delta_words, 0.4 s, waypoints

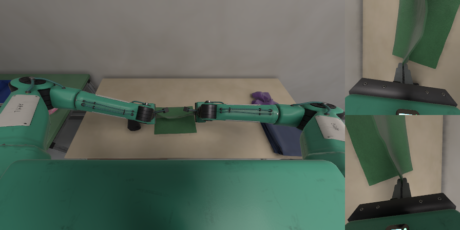R 145 613 408, -10 84 53, -2 -54 84, 3. L -114 609 395, 6 84 54, 3 54 -84, 3. Base. Head 0 57. Camera 1549, 0 84 54, 100 0 0

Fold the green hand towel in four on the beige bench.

R right 2 down 48 near 34 tipaway 6 close 3 L right 2 down 48 near 35 tipaway 6 close 1 B500500500 E500500
